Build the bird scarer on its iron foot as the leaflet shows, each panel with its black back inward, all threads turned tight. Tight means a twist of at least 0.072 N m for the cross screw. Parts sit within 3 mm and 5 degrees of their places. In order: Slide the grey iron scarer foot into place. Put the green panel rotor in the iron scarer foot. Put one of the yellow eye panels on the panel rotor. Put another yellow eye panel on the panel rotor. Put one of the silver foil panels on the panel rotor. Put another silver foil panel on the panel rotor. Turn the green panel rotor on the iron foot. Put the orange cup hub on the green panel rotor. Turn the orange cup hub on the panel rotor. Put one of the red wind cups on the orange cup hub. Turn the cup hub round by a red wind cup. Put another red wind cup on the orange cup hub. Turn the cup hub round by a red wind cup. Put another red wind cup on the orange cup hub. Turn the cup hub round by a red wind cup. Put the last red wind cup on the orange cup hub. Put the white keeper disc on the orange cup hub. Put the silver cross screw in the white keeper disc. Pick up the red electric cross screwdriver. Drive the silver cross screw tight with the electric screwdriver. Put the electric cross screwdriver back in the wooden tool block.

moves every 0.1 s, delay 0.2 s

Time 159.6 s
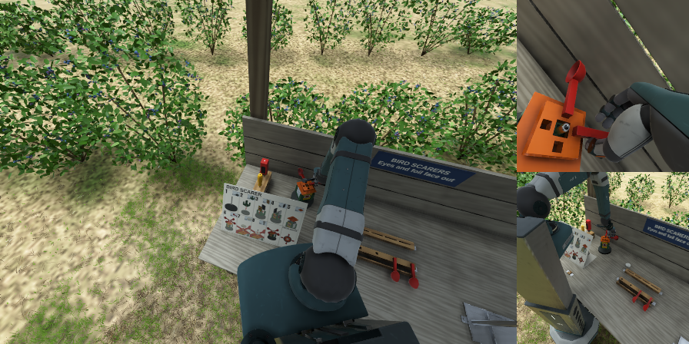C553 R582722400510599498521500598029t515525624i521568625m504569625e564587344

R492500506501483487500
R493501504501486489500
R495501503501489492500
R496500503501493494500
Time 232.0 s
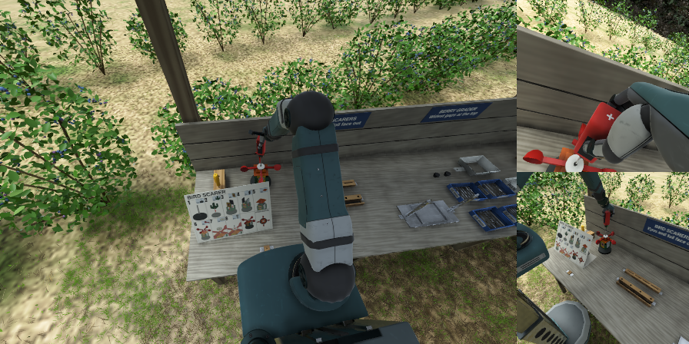C553 R504673427470595506522501597035t517521624i521571625m505572625e527561334

hold
hold
Rt502541483
hold
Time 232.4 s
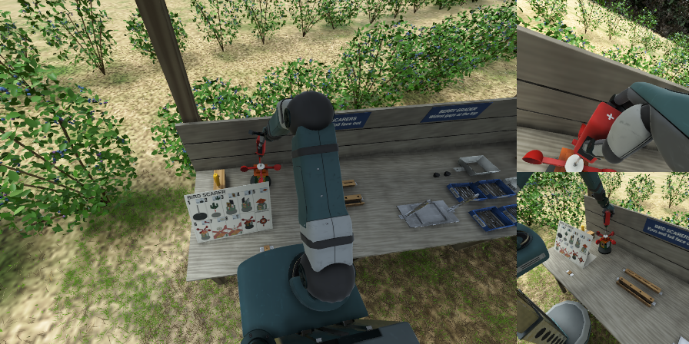C553 R504673427470595507523500597035t517521624i521571625m505571625e527562334

hold
hold
hold
hold
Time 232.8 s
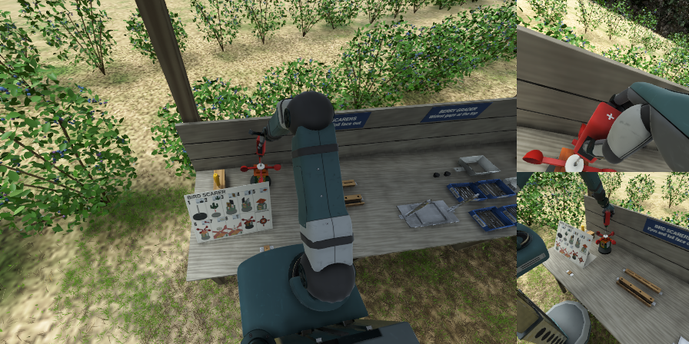C553 R504673427470595506523500597035t517521624i521571625m505572625e527562334

hold
hold
R500506499t501540484m500484494
hold
